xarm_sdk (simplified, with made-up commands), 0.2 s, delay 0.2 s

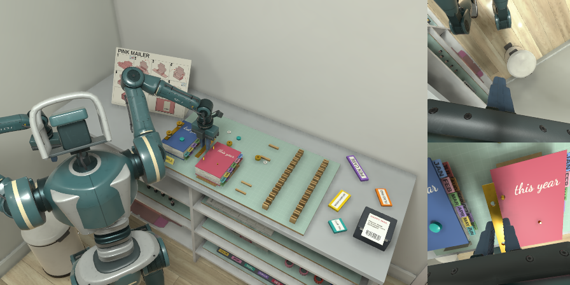R 154 -498 111, 0 0 -100, -87 -50 0, 17. L 331 100 155, 0 0 -100, 34 94 0, 0. Base. Camera -882 12 1233, 64 -34 -69, -46 -89 1
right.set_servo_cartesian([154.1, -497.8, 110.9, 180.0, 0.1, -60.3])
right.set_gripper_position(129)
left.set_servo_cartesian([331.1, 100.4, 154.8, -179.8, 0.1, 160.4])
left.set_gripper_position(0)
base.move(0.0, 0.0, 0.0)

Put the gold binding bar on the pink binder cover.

right.set_servo_cartesian([140.9, -505.5, 104.2, 180.4, 0.1, -60.2])
right.set_gripper_position(0)
